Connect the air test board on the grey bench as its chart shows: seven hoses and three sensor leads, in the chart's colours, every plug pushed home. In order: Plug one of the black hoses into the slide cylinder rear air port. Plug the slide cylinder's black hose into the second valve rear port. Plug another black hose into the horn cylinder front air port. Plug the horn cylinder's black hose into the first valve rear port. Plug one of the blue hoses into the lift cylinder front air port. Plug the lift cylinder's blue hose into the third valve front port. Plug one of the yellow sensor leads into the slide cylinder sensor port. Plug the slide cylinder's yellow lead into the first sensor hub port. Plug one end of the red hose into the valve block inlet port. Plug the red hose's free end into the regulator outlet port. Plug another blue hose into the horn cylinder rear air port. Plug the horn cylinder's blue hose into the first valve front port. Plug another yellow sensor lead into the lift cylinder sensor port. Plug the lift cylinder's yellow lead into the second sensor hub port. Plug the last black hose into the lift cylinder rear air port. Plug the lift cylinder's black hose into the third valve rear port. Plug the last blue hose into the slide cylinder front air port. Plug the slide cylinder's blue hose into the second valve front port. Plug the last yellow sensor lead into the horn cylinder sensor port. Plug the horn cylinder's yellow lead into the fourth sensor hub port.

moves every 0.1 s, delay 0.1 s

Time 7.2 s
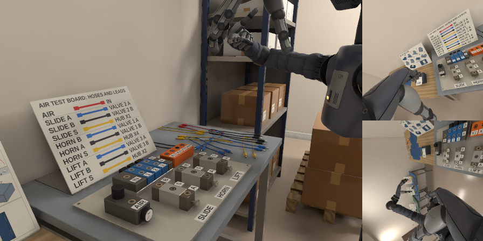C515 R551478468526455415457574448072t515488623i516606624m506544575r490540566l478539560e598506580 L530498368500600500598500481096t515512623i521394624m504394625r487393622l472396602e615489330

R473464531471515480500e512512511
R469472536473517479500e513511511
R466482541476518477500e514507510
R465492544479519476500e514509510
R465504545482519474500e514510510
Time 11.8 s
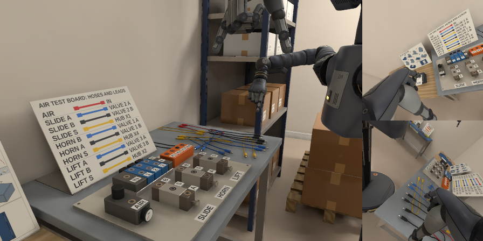C515 R595566561500600500457500410072t515488623i516606624m506544575r490540566l478539560e679506592 L530498368500600500598500481072t515512623i516395624m506456575r490460567l479462562e615489330

Ll500499498e508489503
R500505500t500506502i500494502 L501501503501502501500t500494502i500506502e507494502
R500516500t500512501i500489501 L501504509503506502500t500488501i500511501
R500527500i500488501 L501508515505510504500i500512501
R499537500t500510499i500489496 L501510519506514505500t500489499i500511496
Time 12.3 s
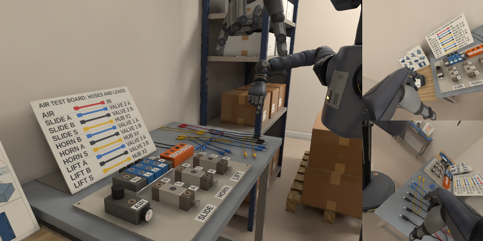C515 R595570562500600500457500410059t515496625i516596626m506544575r490540566l478539560e679506593 L530499371498600503597503475059t515504625i516404626m506456574r490460566l479461560e618487330

R499541500t500508495i500488489 L502511522507516505500t500491495i500512489
R500540500t500511489i500487483 L502512523507516505500t500489489i500513483
R501536500t501512484i501489486 L503512523507516506500t501488484i501511486
R501530500t501511487i501490493 L503511523507516506500t501490487i501510493
R500521500t501512492i501490498 L502511522508516505500t501488492i501510498
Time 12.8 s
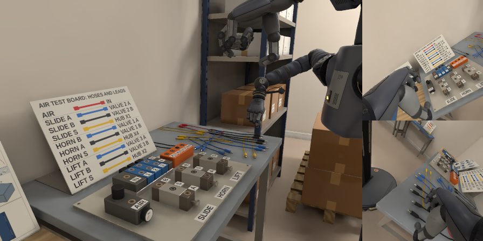C515 R595592562501600500457500410032t516513612i516577608m506544575r490540566l478539560e673510595 L531506384490598518584518449031t516486612i516423608m506456574r490460566l479461560e612505326

R500510500t501510497i501495500 L502512522508516505500t500490497i500505500
Rt500505499i500496500 L502512523507516506500t500495499i500505500
Ri500498500 L501512522507516506500i500503500e486529504
L502512522507516505500e486529505
Rt500502500 L502511523507516505500t500498500e486526506
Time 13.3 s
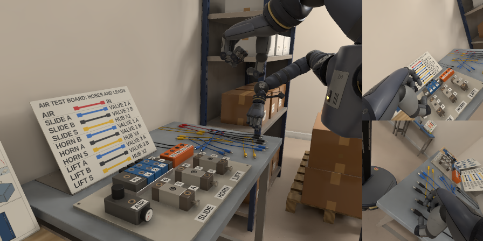C515 R595595562500600500457500410018t517523607i517568608m506544575r490540566l478539560e671511596 L532512397488593534562534429017t517476607i517432608m506456574r490460566l479461560e605522327

R500500500t500501499i500497499m500500499 L501511523508516505500t501496500i500501500e487523507
Rt500501500i500499500 L501512523508516506500t500498499i500503499r500500499l500500499e485526510
Rt500502499i500498499 L501512522507516506500t500499500i500501500r499500500
Rt501502500i500501500 L501512522507516505500t500499499i500502499
Rm500500501 L501512523507516505500t501499500i500499500
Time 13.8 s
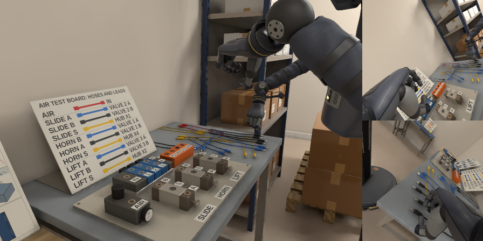C515 R595596561500600500457500410014t517526606i517566607m506544574r490540566l478539560e671511596 L533518410492586550534550420013t517474606i517434608m506457574r490460566l478461559e596536332

L501512523507516506500
L501512523507516506500r501500500l501500501
L501512523507516505500
L501512523507515505500
L501512523507515505500
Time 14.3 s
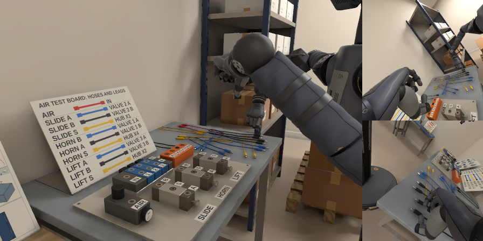C515 R595596561500600500457500410014t518527606i517567607m506544575r490540566l478539560e671511596 L534525423501578562503562422013t518473606i517433607m506457574r490460566l479461560e585551343

L501512523507516506500
L500512524507516506500
L500511524507516505500
L501512523507516505500
L501512523507516506500
